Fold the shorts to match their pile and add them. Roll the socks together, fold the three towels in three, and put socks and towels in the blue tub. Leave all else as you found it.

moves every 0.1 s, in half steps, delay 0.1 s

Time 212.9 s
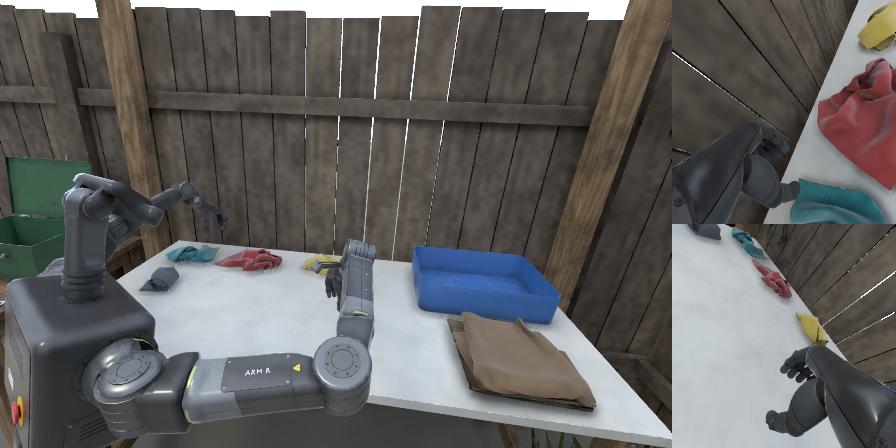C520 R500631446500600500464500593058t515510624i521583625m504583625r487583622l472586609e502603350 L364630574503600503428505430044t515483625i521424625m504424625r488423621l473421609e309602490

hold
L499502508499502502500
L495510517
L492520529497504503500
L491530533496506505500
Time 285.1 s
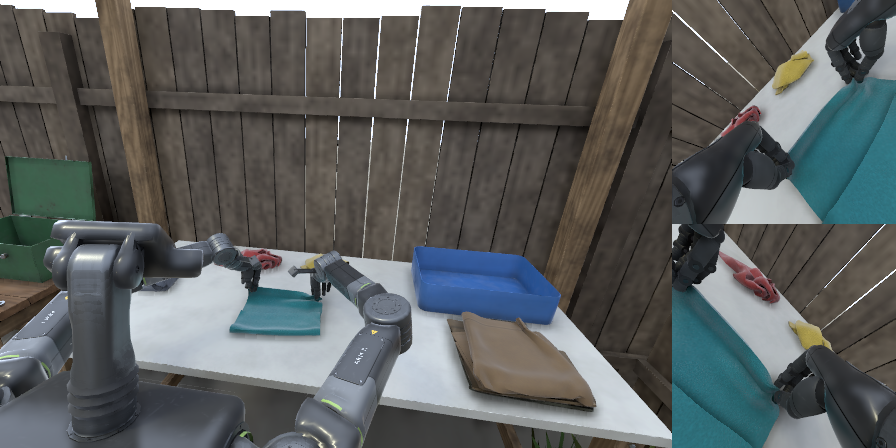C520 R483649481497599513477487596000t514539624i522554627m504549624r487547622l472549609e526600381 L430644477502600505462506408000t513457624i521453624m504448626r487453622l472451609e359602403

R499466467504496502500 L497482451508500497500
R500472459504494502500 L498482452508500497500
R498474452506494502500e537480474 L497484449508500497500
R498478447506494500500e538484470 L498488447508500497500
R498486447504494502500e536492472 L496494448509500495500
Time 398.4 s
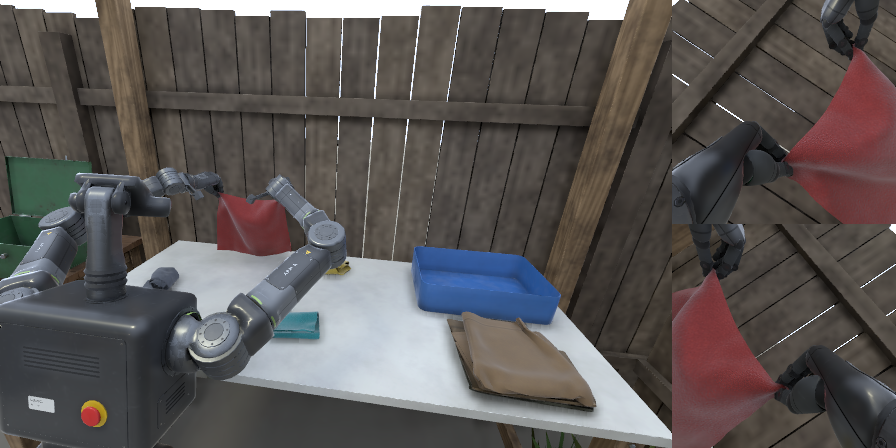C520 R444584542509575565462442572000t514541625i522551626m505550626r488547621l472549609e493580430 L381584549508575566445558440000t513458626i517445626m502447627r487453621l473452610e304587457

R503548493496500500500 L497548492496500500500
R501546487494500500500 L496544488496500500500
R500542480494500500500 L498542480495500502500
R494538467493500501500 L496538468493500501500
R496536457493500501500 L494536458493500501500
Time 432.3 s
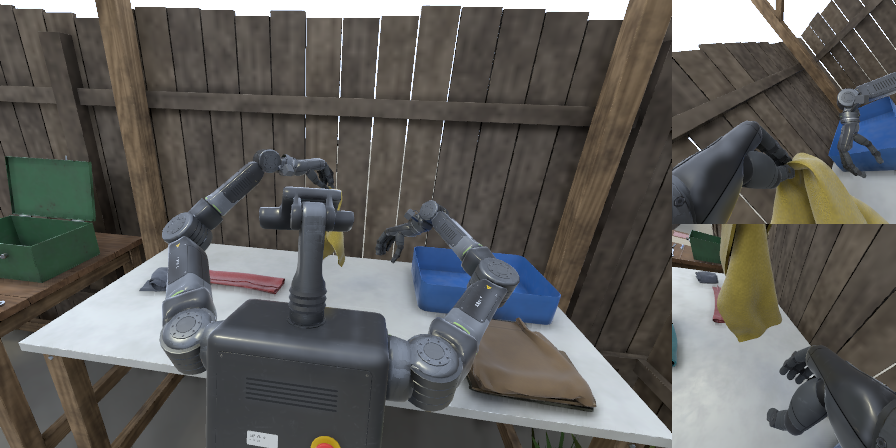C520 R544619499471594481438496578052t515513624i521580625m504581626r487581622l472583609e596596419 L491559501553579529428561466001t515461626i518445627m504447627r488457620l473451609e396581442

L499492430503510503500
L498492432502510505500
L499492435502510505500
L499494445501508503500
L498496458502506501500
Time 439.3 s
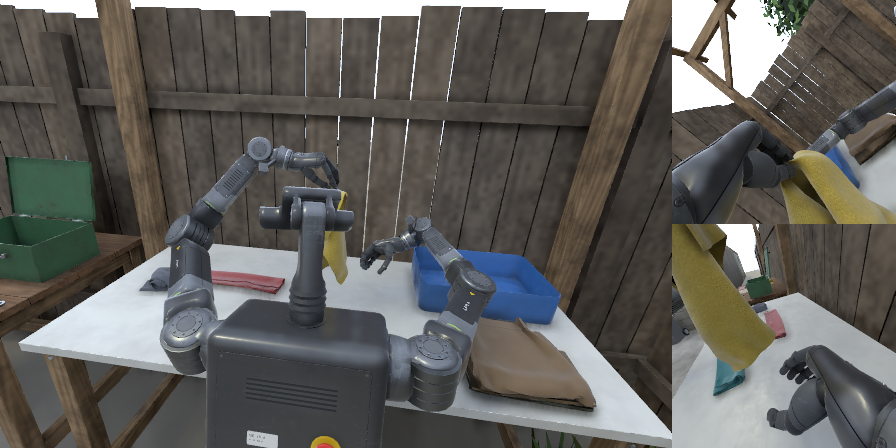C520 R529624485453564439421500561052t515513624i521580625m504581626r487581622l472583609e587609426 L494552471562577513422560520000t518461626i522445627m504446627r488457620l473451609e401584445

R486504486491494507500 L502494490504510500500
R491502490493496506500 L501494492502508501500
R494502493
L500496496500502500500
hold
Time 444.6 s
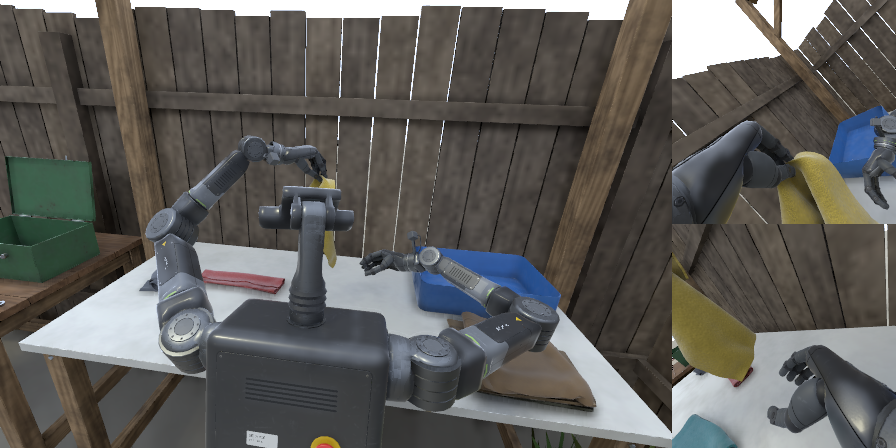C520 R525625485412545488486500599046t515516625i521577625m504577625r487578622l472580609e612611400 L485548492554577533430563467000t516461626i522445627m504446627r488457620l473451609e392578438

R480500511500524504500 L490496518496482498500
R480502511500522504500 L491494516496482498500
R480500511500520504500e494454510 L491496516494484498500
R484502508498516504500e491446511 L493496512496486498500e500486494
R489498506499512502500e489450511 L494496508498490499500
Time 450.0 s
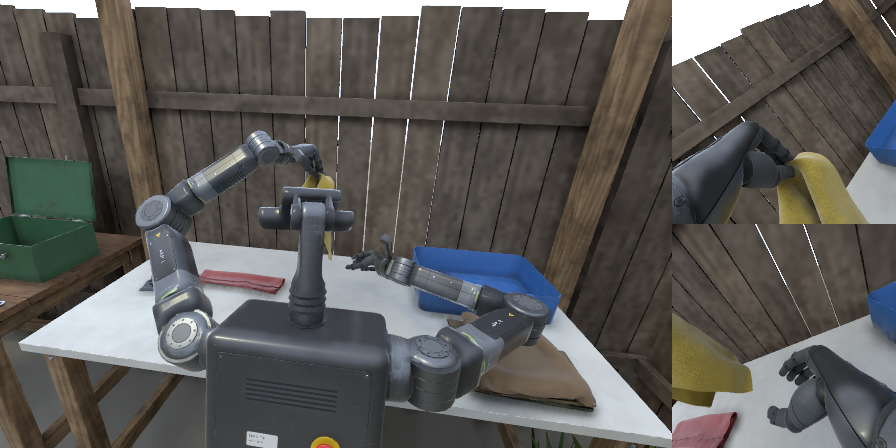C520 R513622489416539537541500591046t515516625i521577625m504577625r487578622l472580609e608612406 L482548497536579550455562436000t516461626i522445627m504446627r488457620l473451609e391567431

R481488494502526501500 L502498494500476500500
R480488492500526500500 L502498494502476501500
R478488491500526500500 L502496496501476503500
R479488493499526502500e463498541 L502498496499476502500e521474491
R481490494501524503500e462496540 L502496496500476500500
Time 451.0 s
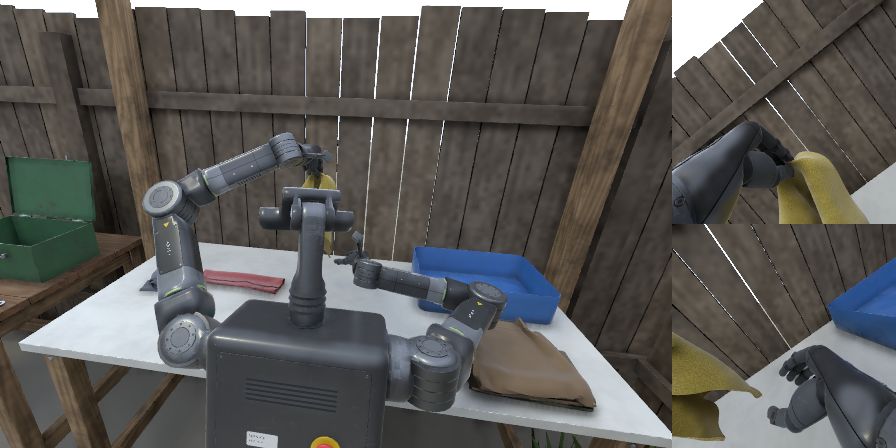C520 R506618488435538566571500571046t515516625i521577625m504577625r487578622l472580609e594614421 L482548497517579559479562424000t515461626i522445627m504446627r488457620l473451609e399558429

hold
hold
hold
hold
L501498498
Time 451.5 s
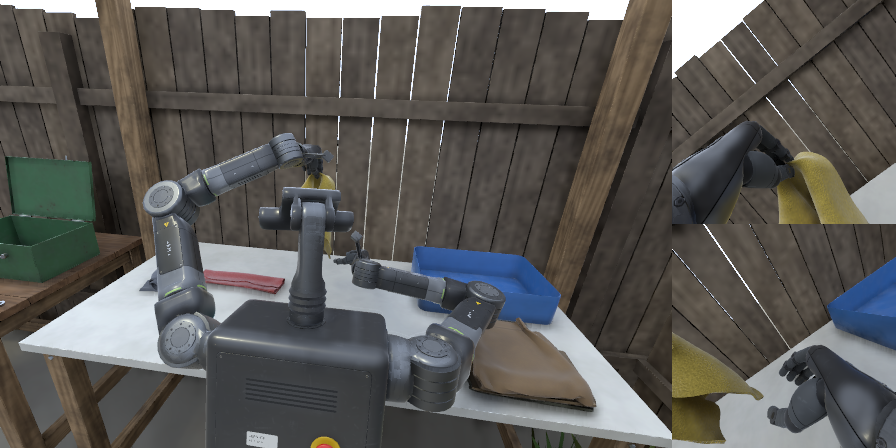C520 R506618488435538566571500570046t515516625i521577625m504577625r487578622l472580609e593614422 L482548497516579559479562424000t515461626i522445627m504446627r488457620l473451609e399557429

hold
hold
L501498498
hold
hold
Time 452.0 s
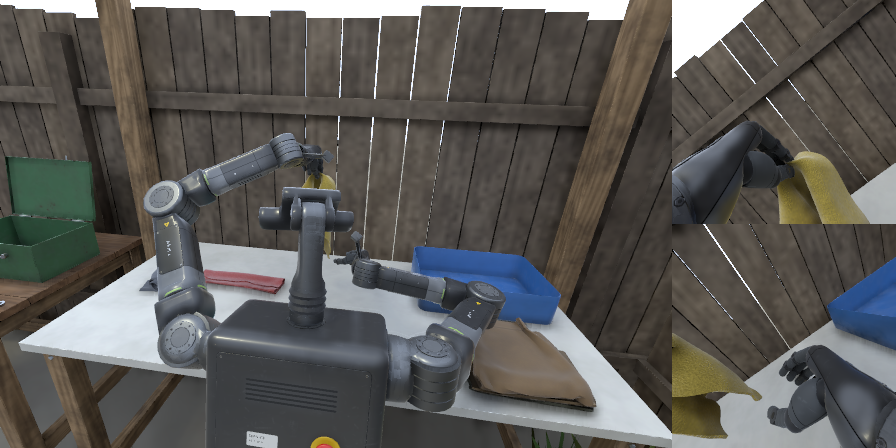C520 R506618488435538566571500570046t515516625i521577625m504577625r487578622l472580609e593614422 L482548497516579559479562424000t515461626i522445627m504446627r488457620l473451609e399557429

hold
hold
L499498497
hold
hold
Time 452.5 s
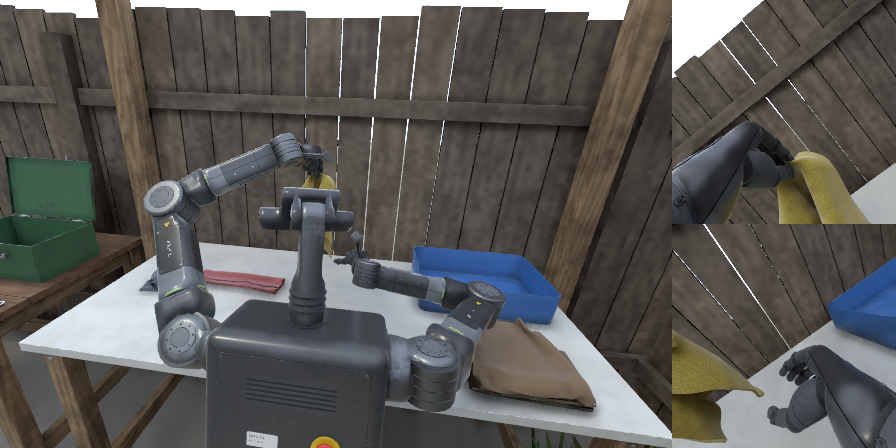C520 R506618488435538566571500570046t515516625i521577625m504577625r487578622l472580609e593614422 L482548497516579559479562424000t515461626i522445627m504446627r488457620l473451609e399558429

hold
hold
hold
hold
hold
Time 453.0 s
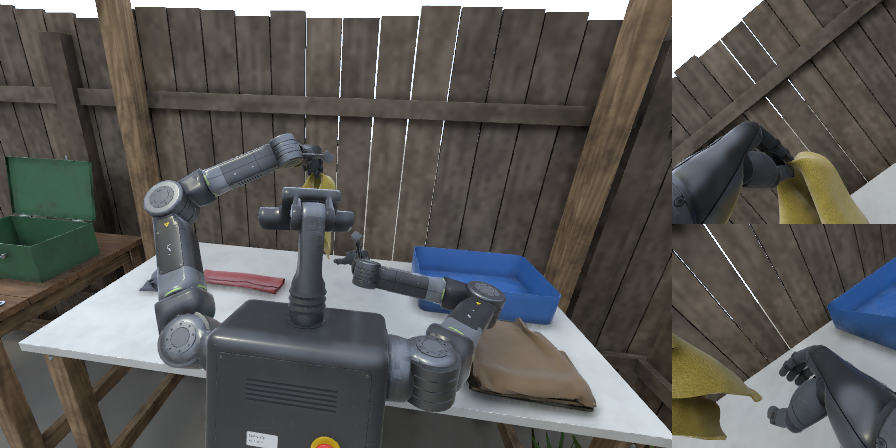C520 R506618488435538566571500570046t515516625i521577625m504577625r487578622l472580609e593614422 L482548497516579559479562424000t515461626i522445627m504446627r488457620l473451609e399558429

hold
hold
hold
hold
hold
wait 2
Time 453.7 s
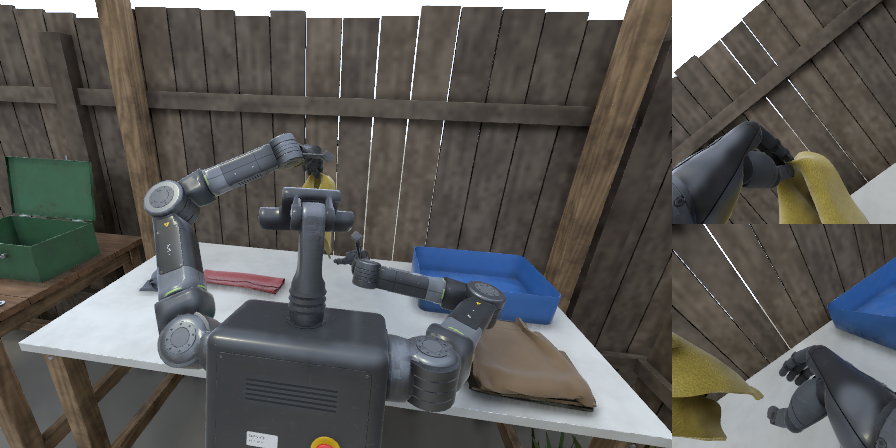C520 R506618488435538566571500570046t515516625i521577625m504577625r487578622l472580609e593614422 L482548497516579559479562424000t515461626i522445627m504446627r488457620l473451609e399558429

hold
hold
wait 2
R493500501
R485502509
R475504518e471518518
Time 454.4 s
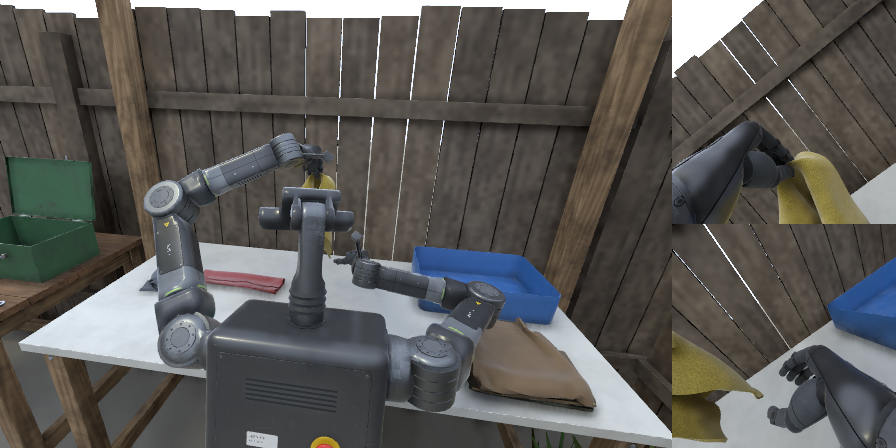C520 R505618489435538566571500571046t515516625i521577625m504577625r487578622l472580609e593614422 L482548497516579559479562424000t515461626i522445627m504446627r488457620l473451609e399558429

R468502526e462528523
R464502528
R465500531
R467500532
R470500531
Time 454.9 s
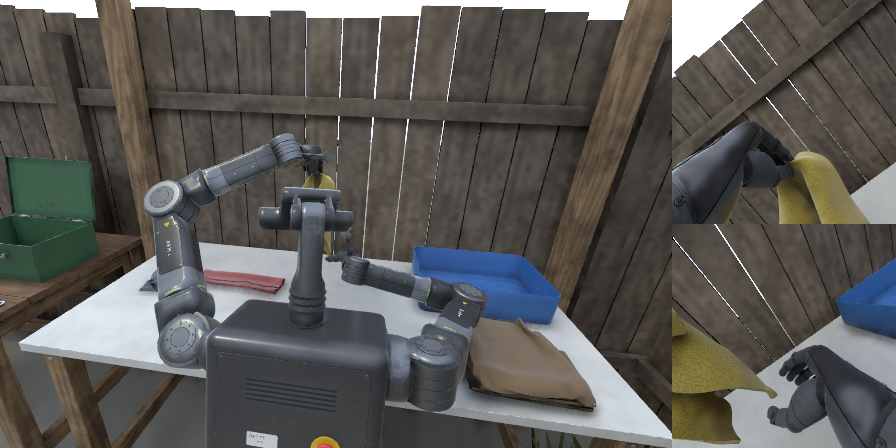C520 R497619496435538566571500571046t515516625i521577625m504577625r487578622l472580609e583618428 L482548498516579559479562424000t515461626i522445627m504446627r488457620l473451609e399557429

R475500524
R484498517
R492496508
hold
hold
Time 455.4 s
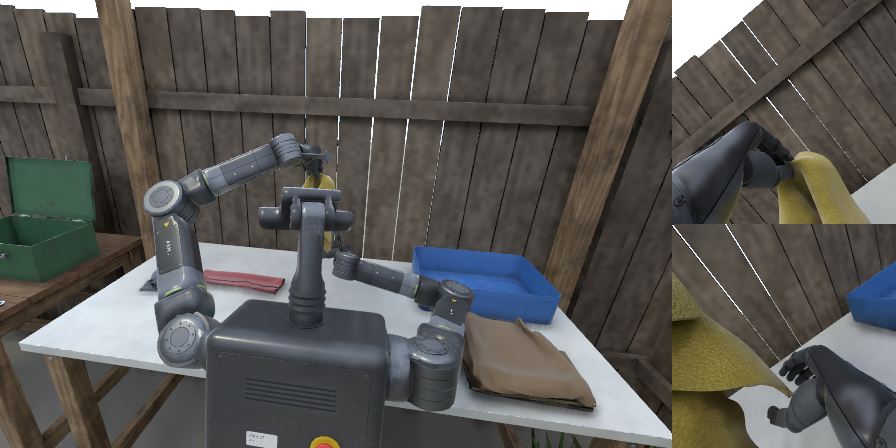C520 R492620501435538566571500571046t515516625i521577625m504577625r487578622l472580609e579619431 L482548498516579559479562424000t515461626i522445627m504446627r488457620l473451609e399557429

R501498498
hold
Rt500505500i500495500m500496500r500495500l500494500
hold
Rt500505500i500495500m500496500r500495500l500494500
Rt500505500i500495500m500496500r500495500l500494500
Rt500505500i500495500m500496500r500495500l501494500
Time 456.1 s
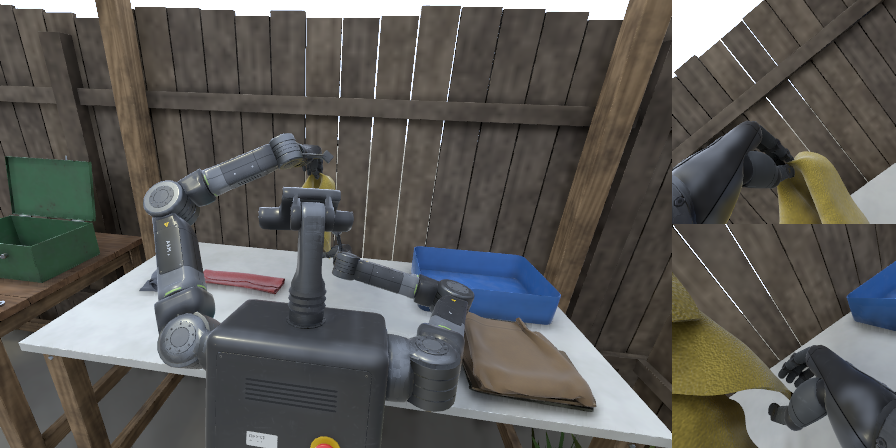C520 R492620501435538566571500570036t515521625i521572625m504573625r487572622l472573609e578619431 L482548498516579559479562424000t515461626i522445627m504446627r488457620l473451609e399557429

Rt500505500i500495500m500496500r500495500l501495500
Rt500505500i500495500m500496500r500495500l500495500
Rt500505500i500495500m500496500r500495500l500495500
Rt500505500i500495500m500496500r500495500l500495500
Rt500505500i500495500m500496500r500495500l500495500
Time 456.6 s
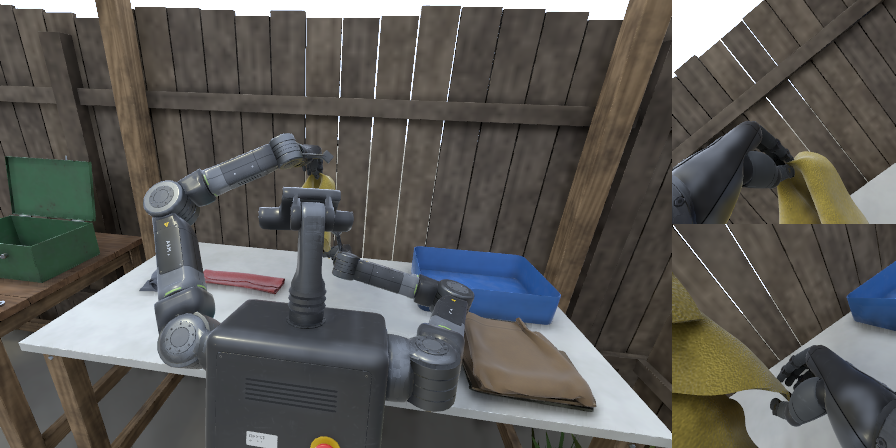C520 R492620501435538566571500570022t515529625i521564625m504567625r487564622l472565609e578619431 L482548498516579559479562424000t515461626i522445627m504446627r488457620l473451609e399557429

Rt500505500i500495500m500496500r500495500l500495500
Rt499505500i500494500m500496500r500495500l500495500
Rt499505500i500494500m500496501r500495500l500495500
Rt500505500i500494500m500496501r500494500l500495500
Rt500506500i500494500m500495500r500494500l500495500
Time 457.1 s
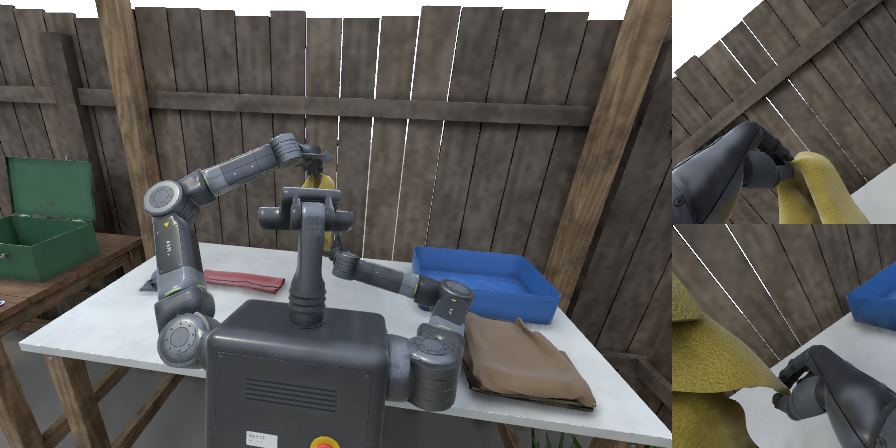C520 R492620501435538566571500570009t515535625i521557626m504561625r487557622l472558609e578619431 L482548498516579559479562424000t515461626i522445627m504446627r488457620l473451609e399557429

Rt500506499i500494499m500494499r500494500l500495500
Rt500507499i500493498m500494499r500494500l500495500
Rt500508499m500495500r500495500
Rt500503499i499497499m500495500
Rm500494499l501499500
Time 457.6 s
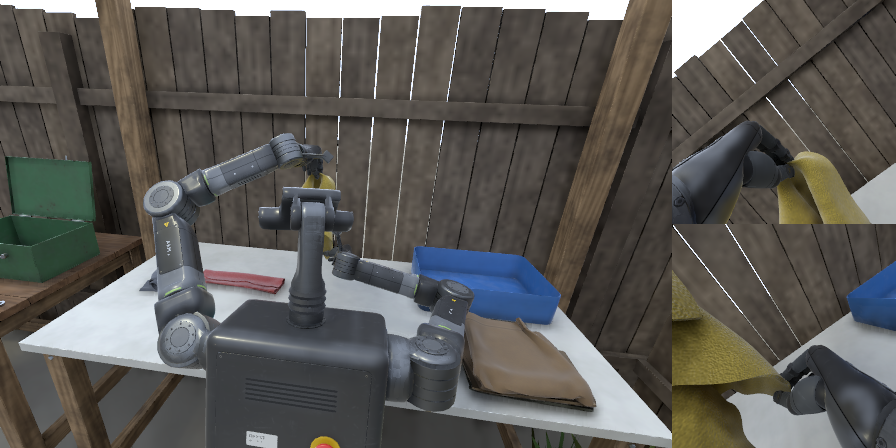C520 R492620501435538566571500570001t515538626i522553626m504555626r487548622l472550609e578619431 L482548498516579559479562424000t515461626i522445627m504446627r488457620l473451609e399557429

Rm500492499
Rt501511497i499494498m500497498
Rt503526490i499488495m500494496
Rt505538482i498481491m501491494
Rt505540479i498479490m501489494
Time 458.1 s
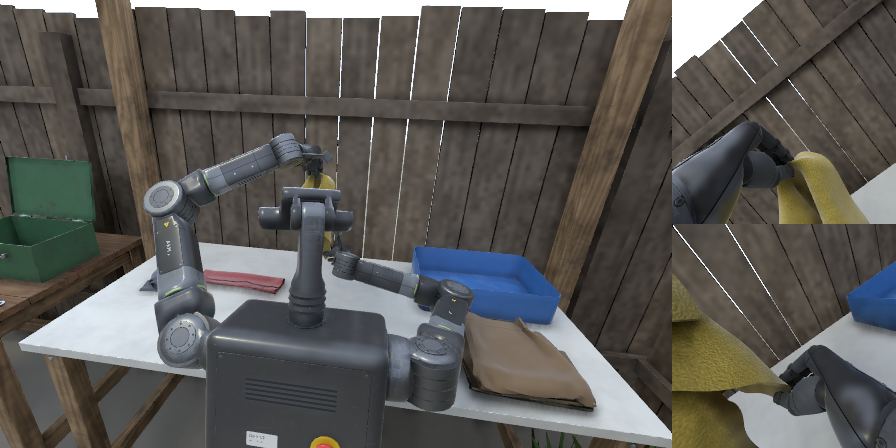C520 R492620501435538566571500570000t515538625i521552626m504553626r487547622l473549609e578619431 L482548498516579559479562424000t515461626i522445627m504446627r488457620l473451609e399557429

hold
hold
Rm502489494
Ri498478490
hold
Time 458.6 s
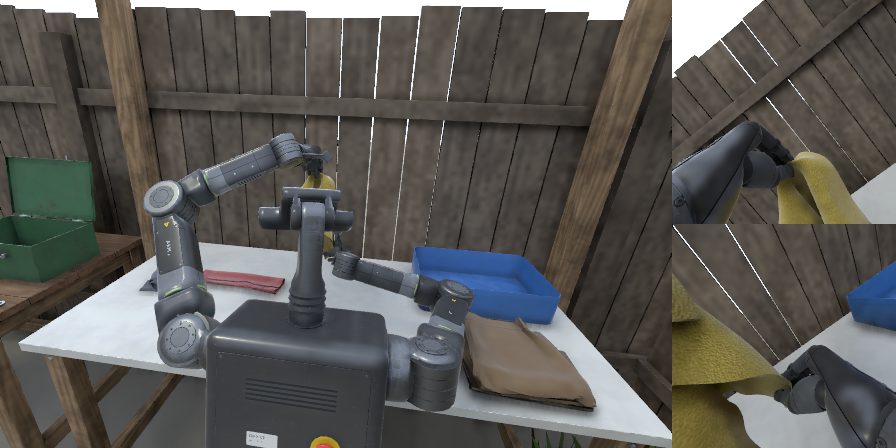C520 R492620501435538566571500570000t515540625i521552626m504553626r487547622l473549609e578619431 L482548498516579559479562424000t515461626i522445627m504446627r488457620l473451609e399557429

hold
hold
hold
hold
hold
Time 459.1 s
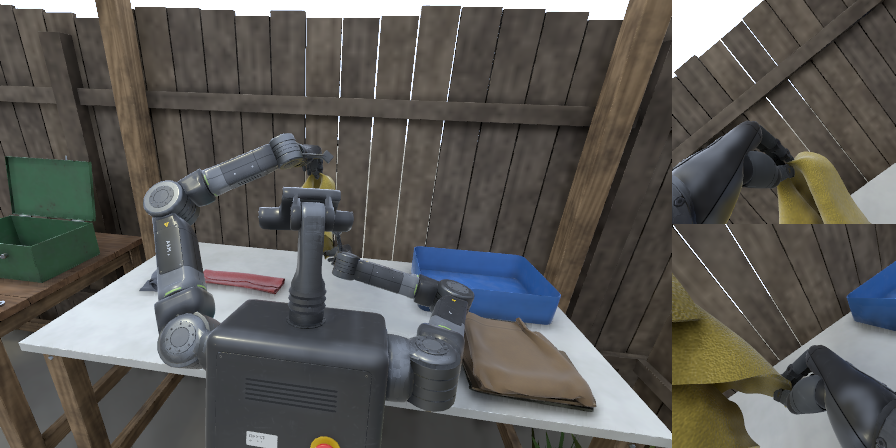C520 R492620501435538566571500570000t515540625i522551626m505553626r487547622l473549609e578619431 L482548498516579559479562424000t515461626i522445627m504446627r488457620l473451609e399557429

hold
hold
hold
hold
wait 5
R506490496503498497500 L496500500498502499500
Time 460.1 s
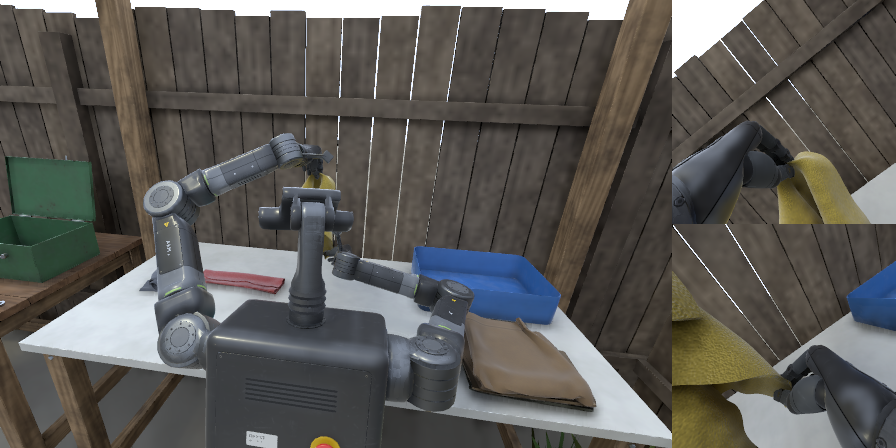C520 R492620501435538566571500570000t515540625i522551626m505553626r487547622l473549609e578619431 L482548498516579559479562424000t515461626i522445627m504446627r488457620l473451609e399557429

R512482492509492493500 L488502502
R520472489514486488500e536482480 L481506505496504500500
R526468485516484487500e545478475 L476508505493508501500
R528460484519480486500 L471510507491510501500
R529460482520478484500m500488494 L468514508490510498500
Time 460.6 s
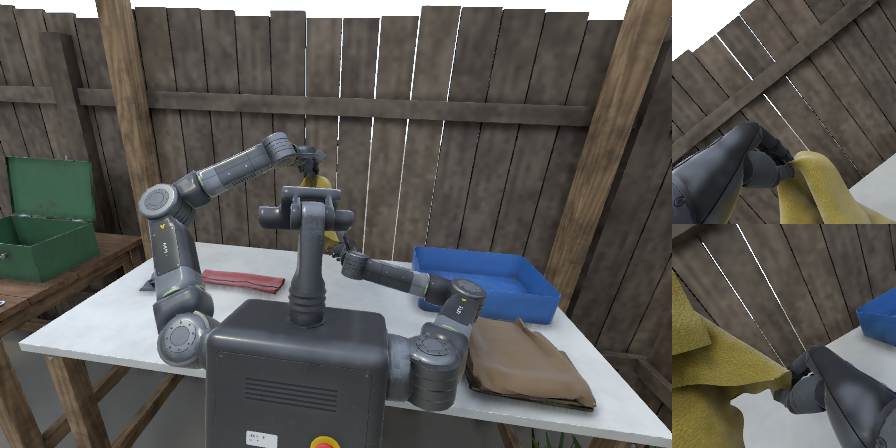C520 R497614499431537562562486577000t516540625i522551626m505553626r487547622l473549609e587615426 L477550499519582555475558422000t515461626i522445627m504446627r488457620l473451609e395561429

R528456484520478482500 L471514507490510498500
R527456481520478482500t505538479 L472514506490508498500
R526456480520478482500i497478489 L474514506492508499500
R523456481520478482500t505538479e541472463 L475514507492510499500
R520456482520478482500e536470465 L476514505491510501500
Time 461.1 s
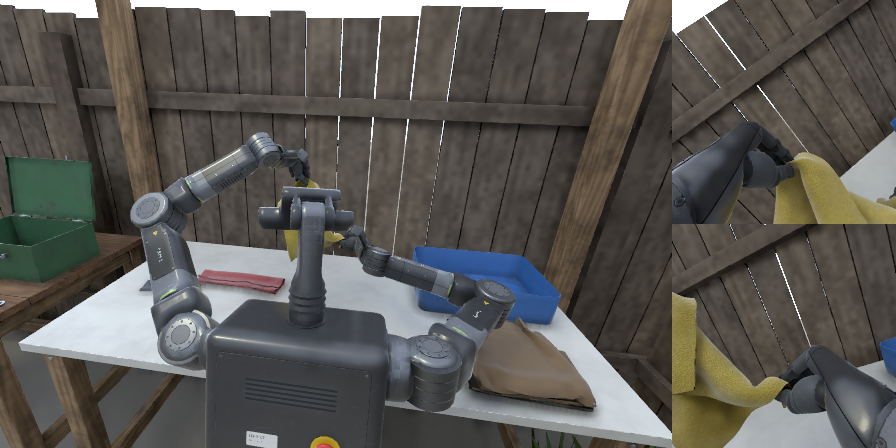C520 R503603494425538555542463583000t515542625i521552626m502550625r487547622l473549609e599609417 L470554501525585546470552420000t515461626i522445627m504446627r488457620l473451609e389566429

R518458482520478482500t505538480e534474464 L477516503489510500500
R516460483520478482500e529476467 L481516503492510499500
R514456482522478483500 L481516503492510499500
R510456482522478483500 L484518502491510501500
R510456482520478482500 L487518501489508500500
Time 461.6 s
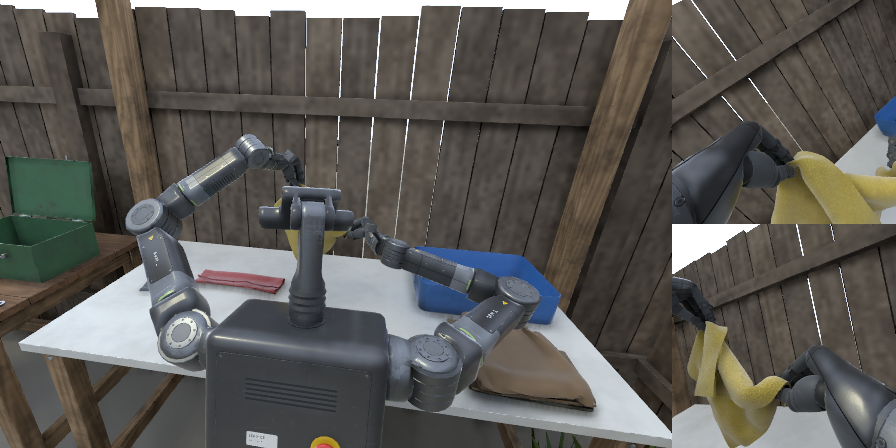C520 R507593490422540547519443580000t515543625i521553626m502550625r487547622l473549609e606602409 L465559502528588537463546419000t515461626i522445627m504446627r488457620l473451609e386570430

R508454482520478482500 L488520502490508498500
R508454480520478482500 L489520500490510498500
R507454479520478482500 L487520499492510499500
R507454479520478482500 L488522497491510501500
R505454478520478482500 L490524498491510501500e494508500
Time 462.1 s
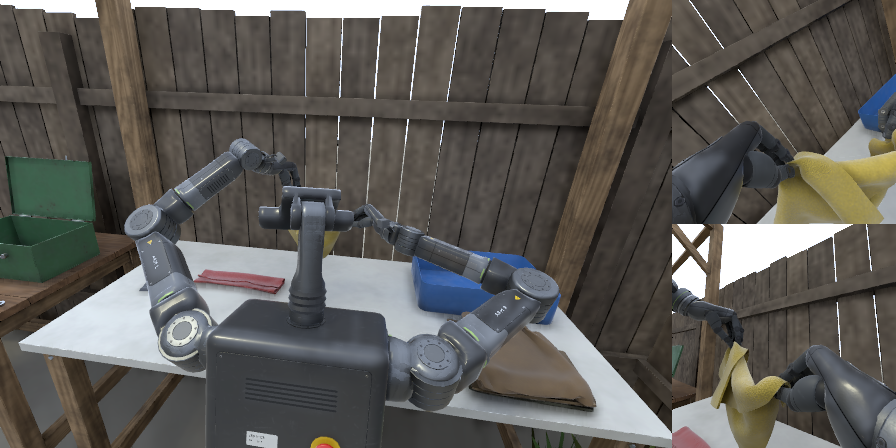C520 R508582485420545540495429570000t515543625i521554626m502550625r487547622l473549609e609591402 L462565502532591527457539419000t515461626i522445627m504446627r488457620l473451609e384575430

R505454478520478482500i497476489 L490524498489510500500e494510500
R505454478520478482500 L490524498490508498500
R505454478520478482500 L490524498490508498500
R502456479520478482500 L493524497492510499500
R500458478520478482500 L494524498491510501500
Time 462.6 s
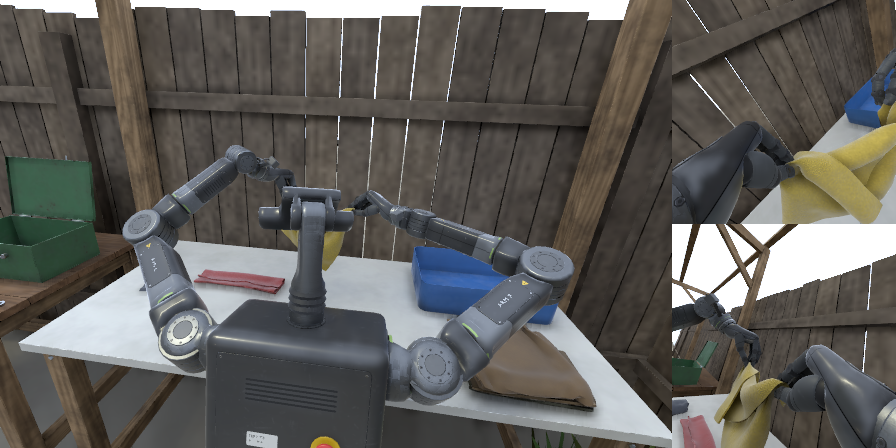C520 R509571480420551533471420553000t516543625i523554627m502549625r487547622l473549609e607575396 L460572502535592517450533420000t515461626i522445627m504446627r488457620l473451609e382578431

R500460478520478482500 L495524496491510501500
R500462478520478482500 L497522497489510500500
R500466480520480482500 L497520497490510498500
R497468481520478482500 L500518496492510499500
R497468481520478482500 L502518496492510499500
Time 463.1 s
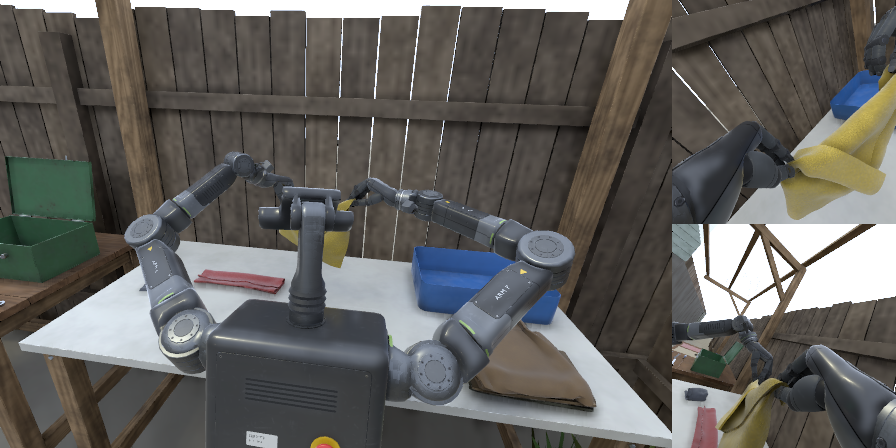C520 R509563475423557528451419531000t516544624i523554627m502549625r487547622l473549609e603566394 L460578501536593506443527422000t515461626i522445627m504446627r488457620l473451609e382581432

R494470482520478482500 L504518495491510501500
R492470482520478482500 L507518494489510500500
R492470482520478484500 L508516492489508500500
R490470483520478484500 L510516491492508499500
R487474484520478482500 L513516490492510499500
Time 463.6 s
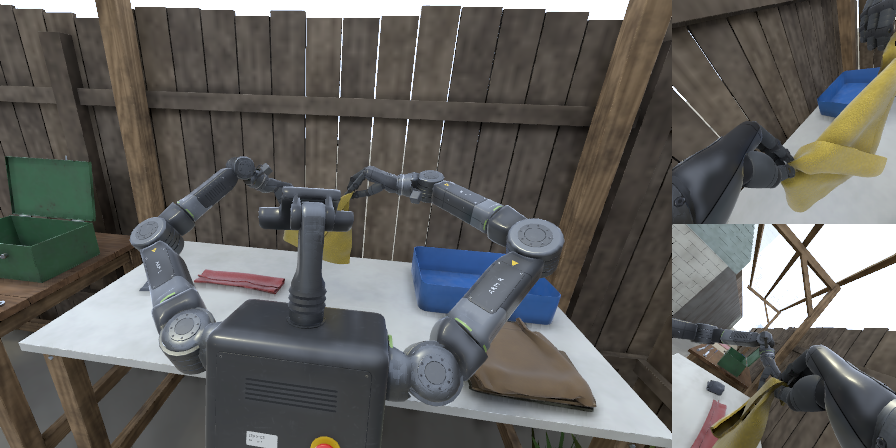C520 R508556472427564524435424506000t516544624i523554627m502549624r487547622l473549609e598561397 L461583500536593495438521425000t516461626i522445627m504446627r488457620l473451609e383584434

R485474483520478482500 L515516491492510499500
R485474483520478482500 L516516492491510501500
R485476483520478482500 L517516490489510500500
R485476483520478482500 L520514489489510500500
R485480485518480484500 L520512489492508499500
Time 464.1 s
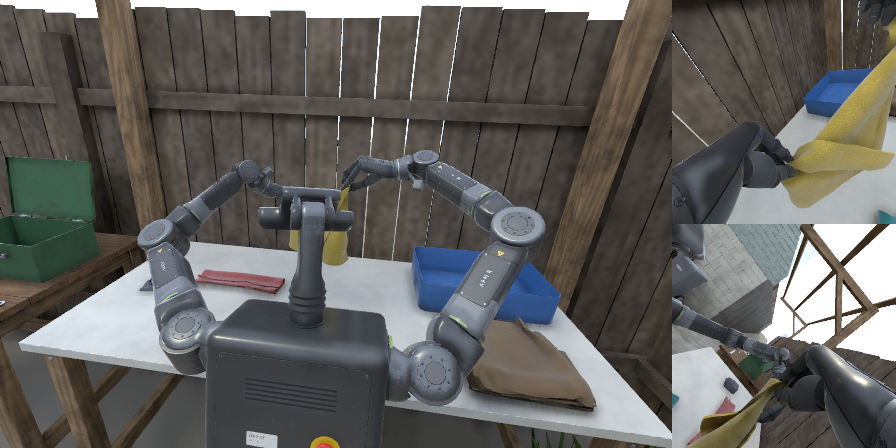C520 R505551468433570523426435483000t516544624i523554627m502548624r487547622l473549609e591557400 L465587498536592485432515429000t516461626i522445627m504446627r488457620l473451609e386585437

R484482487517482485500 L519512491494508500500e510502506
R488486488514484486500 L515510491494506500500
R491488490510488491500 L511504494496504500500
R494494493506494496500 L509502495
R499496497503498499500 L504500495500502500500
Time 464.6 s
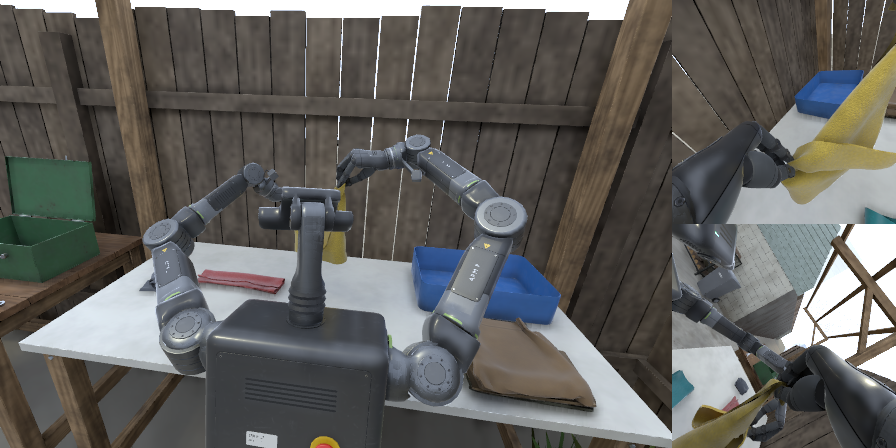C520 R501548466438575523423447465000t516544624i523554627m502548624r487547622l473549609e583553404 L469590496536591478428512432000t516461626i522445627m504446627r488457620l473451609e388586439

L502498496
R502498496
hold
hold
hold
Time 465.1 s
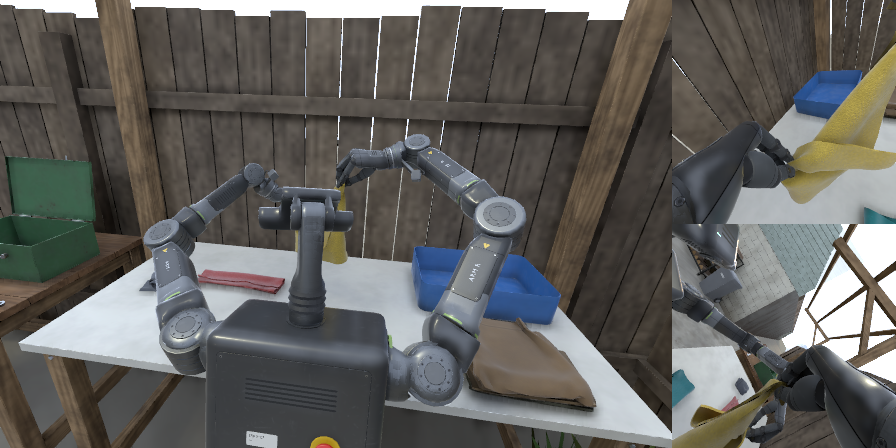C520 R501548466438575523423447465000t516544624i523554627m502548624r487547622l473549609e583553404 L469590496536591478428512432000t516461626i522445627m504446627r488457620l473451609e388586439

hold
Lt502470487i498518493m500509495r500497501l499498501
Lt501489495i499503498m500497498r499488502l497492502
Lt499514499i499485500m500482500r498472503l498475502
Lt499522499i498480500m500478500r499470501l500474500
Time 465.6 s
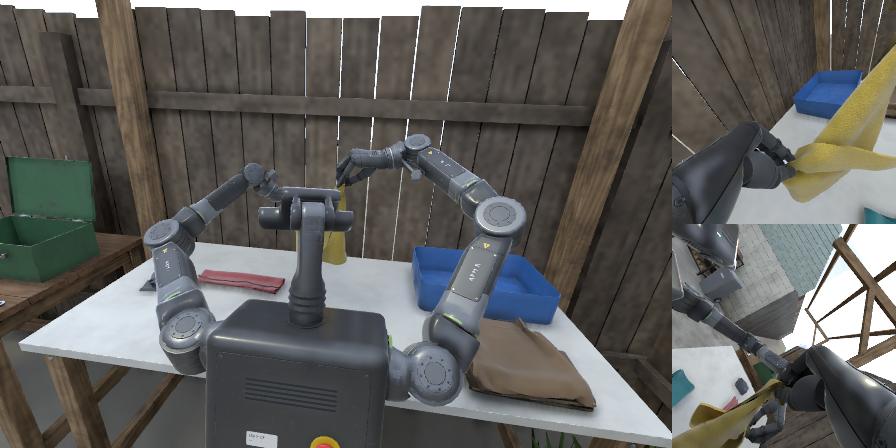C520 R501548466438575523423447465000t516544624i523554627m502548624r487547622l473549609e583553404 L469590496536591478428512432003t516461625i523445627m504443626r488449621l471446610e388586439

Lt499526499i498478498m500482499r501479500l502480498
Lt500515499i499487498m500491499l502491498
Lt500505499i499495499r501496499l501495499
Li500499500
hold
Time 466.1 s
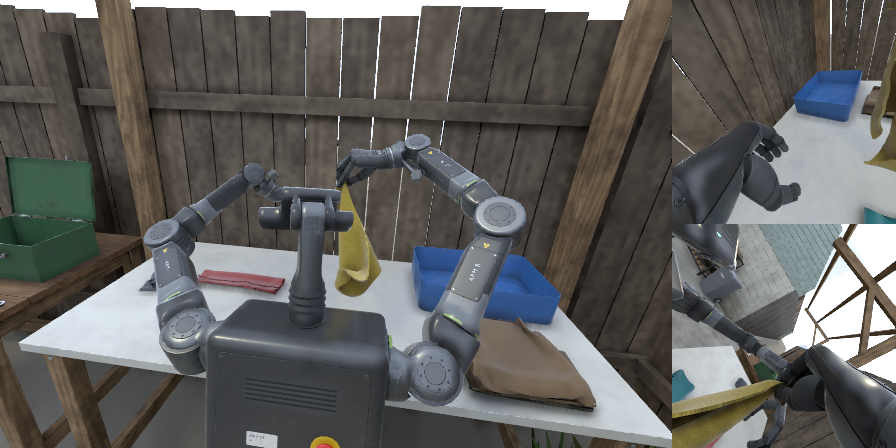C520 R501548466438575523423447465000t516544624i523554627m502548624r487547622l473549609e583553404 L469590496536591478428512432048t515485624i521422625m504422625r488423622l472421609e388586439

hold
hold
hold
hold
hold
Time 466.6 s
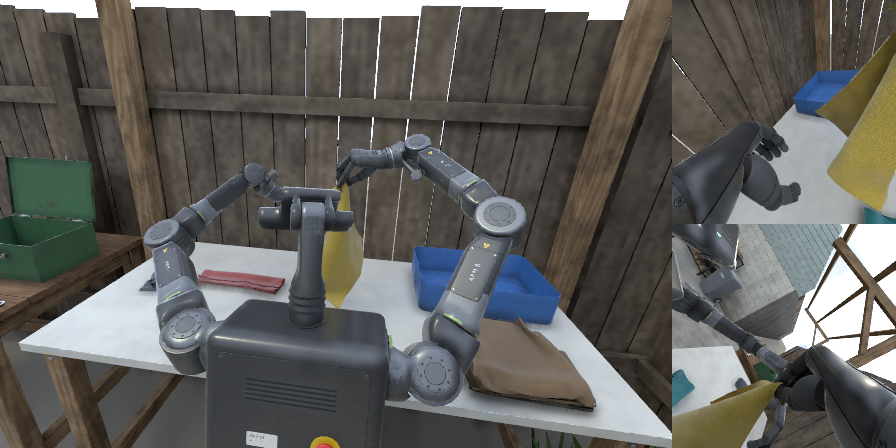C520 R501548466438575523423447465000t516544624i523554627m502548624r487547622l473549609e583553404 L469590496536591478428512432048t515485624i521422625m504422625r488422621l472420609e388586439

hold
hold
L498498499498500499500
L490498504496502498500
L480500511494506500500
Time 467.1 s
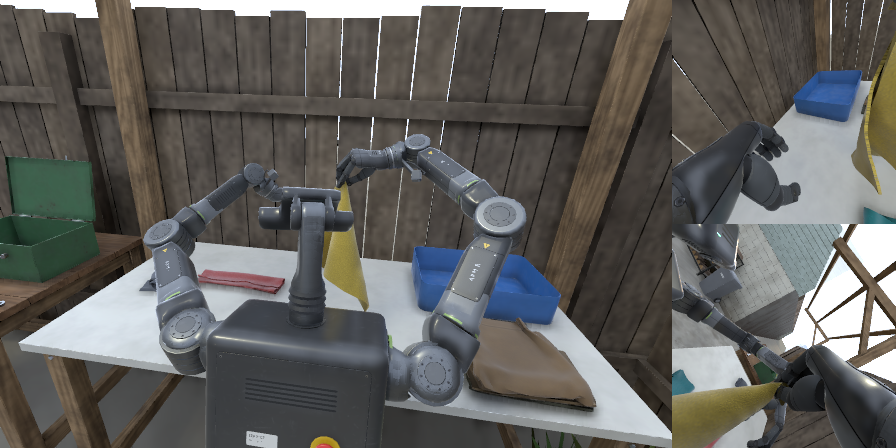C520 R501548466438575523423447465000t516544624i523554627m502548624r487547622l473549609e583553404 L468590496536590477427512432048t515485624i521422625m504422625r488422621l472420609e388586439

L472504516494508500500
L470508516492510499500
L470510514489510500500
L475514509489512500500
L481520505489512500500
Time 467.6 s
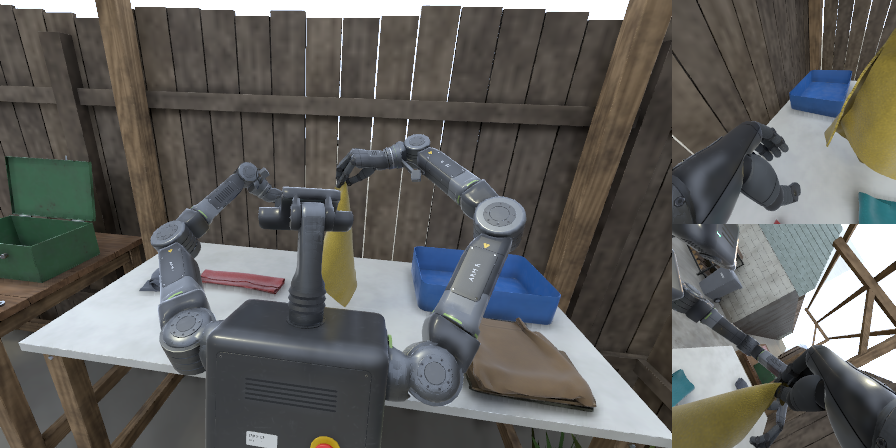C520 R501548466438575523423447465000t516544624i523554627m502548624r487547622l473549609e583553404 L461592500534588468423507437048t515485624i521422625m504422625r488422621l472420609e391588441

L485526500489512500500
L488532497489512500500
L489538495489510500500
L490540492489510500500
L493538491490510498500e504516506
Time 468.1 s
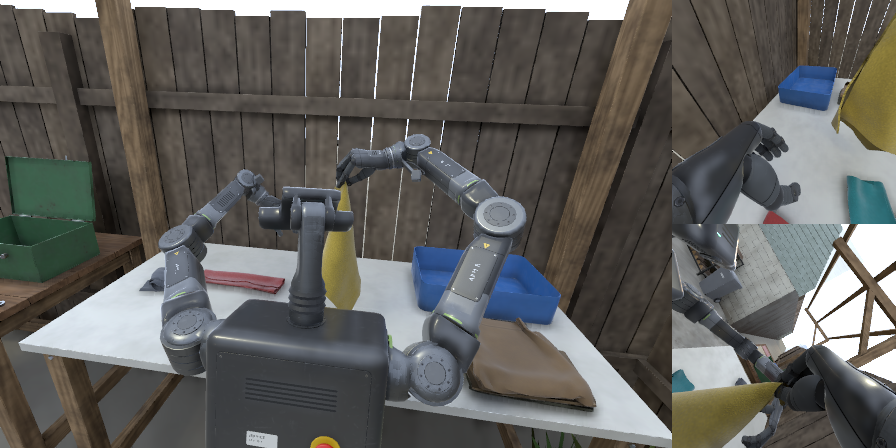C520 R501548466438575523423447465000t516544624i523554627m502548624r487547622l473549609e583553404 L457601500531584456417502445048t515485624i521422625m504422625r488422621l472420609e394592443

L498530490492508499500
L499520493
L500508494
hold
hold
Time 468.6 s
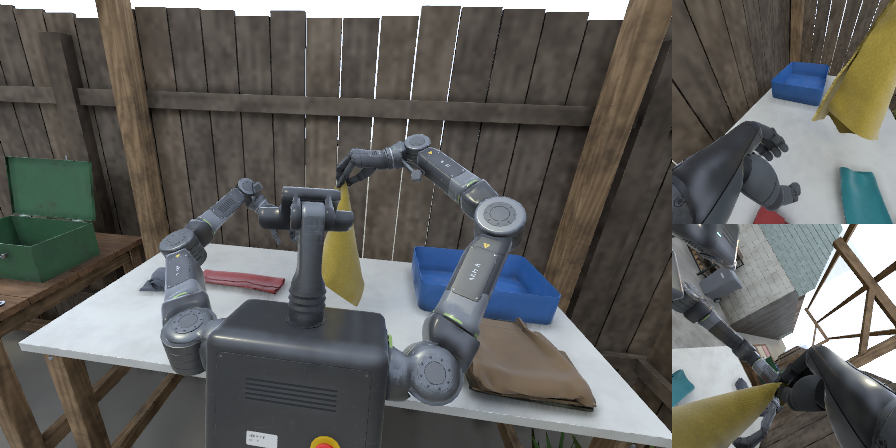C520 R501548466438575523423447465000t516544624i523554627m502548624r487547622l473549609e583553404 L457606498529582451414500449048t515485624i521422625m504422625r488422621l472420609e394595444

hold
L501498498
hold
hold
hold
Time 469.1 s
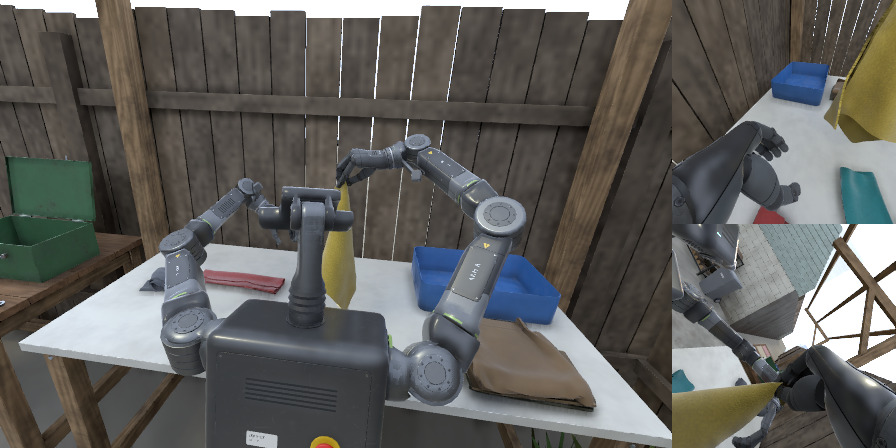C520 R501548466438575523423447465000t516544624i523554627m502548624r487547622l473549609e583553404 L456607498530582451414500448048t515485624i521422625m504422625r488422621l472420609e394595444

hold
hold
hold
hold
hold
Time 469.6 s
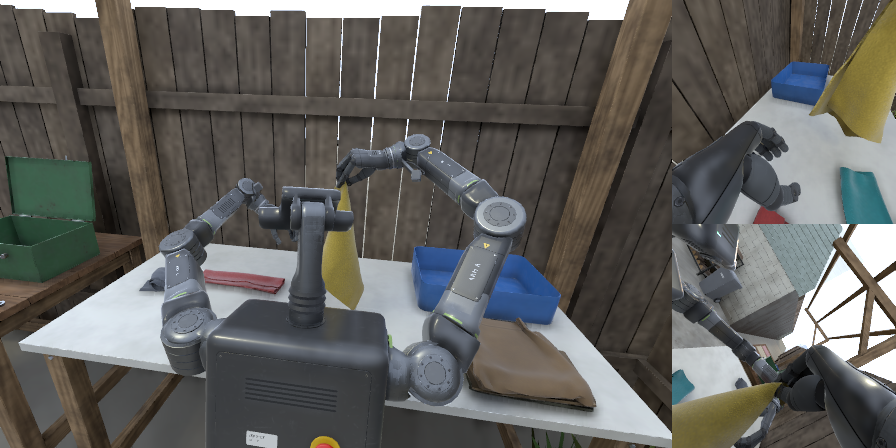C520 R501548466438575523423447465000t516544624i523554627m502548624r487547622l473549609e583553404 L456607498529582451414500448048t515485624i521422625m504422625r488422621l472420609e394595444

hold
hold
hold
hold
hold
